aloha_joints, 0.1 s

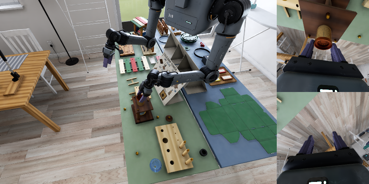R joints 5 2 1 118 6 -97 48, 507 -268 371, 42 -2 -91, 74 58 33, 64. L joints 4 10 -28 101 -32 -72 36, 459 50 231, 38 -19 -90, 45 89 0, 57. Torso joints 787. Base. Camera 801 475 974, -38 -50 -78, -77 64 -3
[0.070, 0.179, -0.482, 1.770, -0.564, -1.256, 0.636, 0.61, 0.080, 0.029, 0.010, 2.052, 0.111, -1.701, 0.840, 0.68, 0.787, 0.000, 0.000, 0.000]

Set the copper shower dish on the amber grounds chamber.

[0.070, 0.177, -0.480, 1.770, -0.566, -1.257, 0.635, 0.74, 0.081, 0.030, 0.009, 2.054, 0.111, -1.703, 0.841, 0.68, 0.787, 0.000, 0.000, 0.000]
